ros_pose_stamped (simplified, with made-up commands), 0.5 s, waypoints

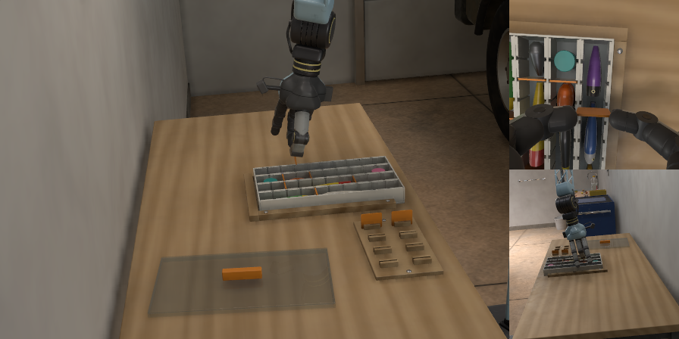R 547 -244 82, 19 -8 -98, -38 -92 0, 33, tips 0 -30 158, 30 111 167, 0 26 160, -30 111 168. Camera 1320 1208 723, -39 -84 -38, -89 45 -7
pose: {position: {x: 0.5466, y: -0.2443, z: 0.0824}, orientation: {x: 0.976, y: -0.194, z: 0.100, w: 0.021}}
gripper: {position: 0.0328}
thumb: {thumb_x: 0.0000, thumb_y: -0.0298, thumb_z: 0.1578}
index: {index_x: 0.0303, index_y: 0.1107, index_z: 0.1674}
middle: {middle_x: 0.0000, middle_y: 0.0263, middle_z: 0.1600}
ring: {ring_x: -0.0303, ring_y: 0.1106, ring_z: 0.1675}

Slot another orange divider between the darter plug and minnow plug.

pose: {position: {x: 0.5472, y: -0.2458, z: 0.0708}, orientation: {x: 0.971, y: -0.194, z: 0.137, w: 0.029}}
gripper: {position: 0.0176}
thumb: {thumb_x: 0.0000, thumb_y: -0.0278, thumb_z: 0.1567}
middle: {middle_x: 0.0000, middle_y: 0.0232, middle_z: 0.1586}
ring: {ring_x: -0.0303, ring_y: 0.1103, ring_z: 0.1677}
